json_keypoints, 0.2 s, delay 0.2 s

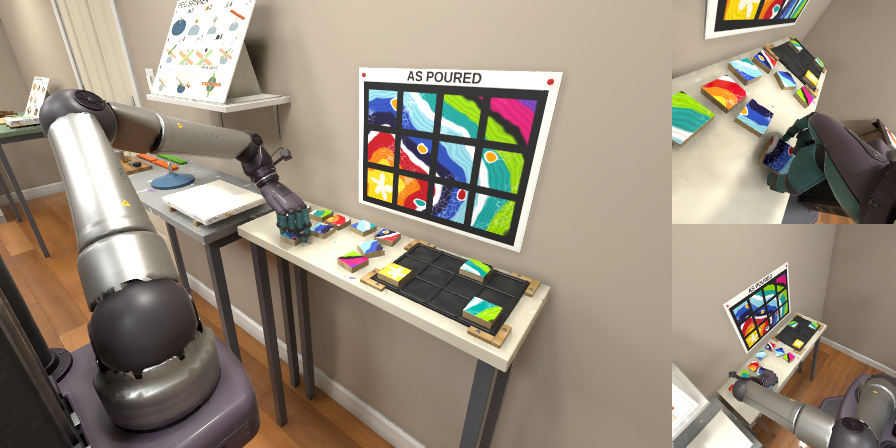R 476 225 18, 0 0 -100, 13 -99 0, 38, tips 15 11 124, 15 83 126, 6 44 74, -10 40 66, -22 39 60. Base. Camera -20 -402 437, 64 62 -45, 69 -73 -2
{"arm": {"points": [475.3, 225.3, 138.5, 471.8, 253.8, 18.5, 479.3, 196.7, 18.5], "thumb": [14.8, 10.5, 124.5], "index": [15.1, 82.6, 125.6], "middle": [6.5, 43.5, 73.7], "ring": [-9.7, 40.4, 65.8], "little": [-21.5, 39.2, 59.7]}, "base": [0.0, 0.0, 0.000]}

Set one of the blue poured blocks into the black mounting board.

{"arm": {"points": [475.3, 225.3, 138.5, 472.4, 248.5, 18.6, 478.4, 202.1, 18.5], "thumb": [14.9, 17.9, 124.5], "index": [15.1, 73.8, 125.6], "middle": [6.5, 43.5, 73.8], "little": [-21.4, 39.3, 59.8]}}
